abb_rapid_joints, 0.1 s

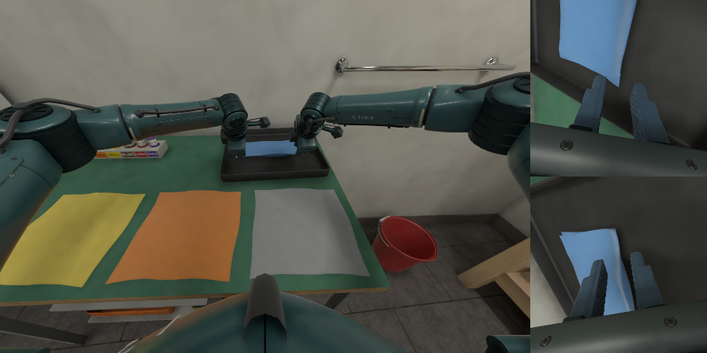R joints 106 23 -115 78 -99 55 -33, 647 -117 61, 53 3 -85, -85 -7 -53, 26. L joints 96 21 -99 79 68 -71 -22, 632 87 62, 52 4 -85, -85 -6 -52, 27. Torso joints 263. Base. Head 0 41. Camera 113 0 398, 75 0 -66, 0 -100 0
T_ROB_R: MoveAbsJ [105.7,22.9,-115.3,78.1,-98.9,55.0,-32.8], vmax, fine, tool0;
T_ROB_R: g_MoveTo 25.7;
T_ROB_L: MoveAbsJ [96.1,20.5,-99.0,78.8,67.7,-70.9,-21.9], vmax, fine, tool0;
T_ROB_L: g_MoveTo 26.8;
Set_torso [262.7];
Set_base [0.0,0.0,0.0];
Set_head [0.0,41.4];

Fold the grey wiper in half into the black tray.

T_ROB_R: MoveAbsJ [108.3,24.6,-114.1,81.3,-95.2,59.3,-34.0], vmax, fine, tool0;
T_ROB_R: g_MoveTo 28.7;
T_ROB_L: MoveAbsJ [97.8,21.5,-97.1,81.7,71.5,-74.8,-22.2], vmax, fine, tool0;
T_ROB_L: g_MoveTo 28.3;
Set_base [0.0,0.2,0.0];
Set_head [0.1,41.4];
